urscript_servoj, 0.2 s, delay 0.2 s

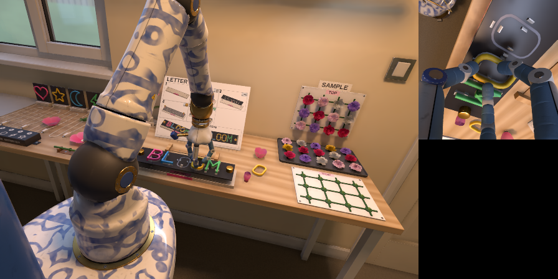R joints 17 31 8 116 -7 33 -4, 466 -79 67, 1 0 -100, 100 -1 1, 30, tips 0 -23 147, 20 11 146, -20 11 146. Torso joints 516. Base. Camera -229 -226 550, 87 14 -48, 20 -98 8
servoj([0.3053, 0.5389, 0.1366, 2.0214, -0.1294, 0.5809, -0.0696])
rq_move(201)
set_thumb([0.000, -0.023, 0.147])
set_index([0.020, 0.011, 0.146])
set_middle([-0.020, 0.011, 0.146])
set_torso([0.516])
set_base([0.000, 0.000, 0.0000])

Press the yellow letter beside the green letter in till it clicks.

servoj([0.2988, 0.5741, 0.1303, 2.0135, -0.1352, 0.5657, -0.0639])
rq_move(206)
set_thumb([0.000, -0.020, 0.146])
set_index([0.019, 0.011, 0.145])
set_middle([-0.019, 0.011, 0.145])
set_torso([0.514])
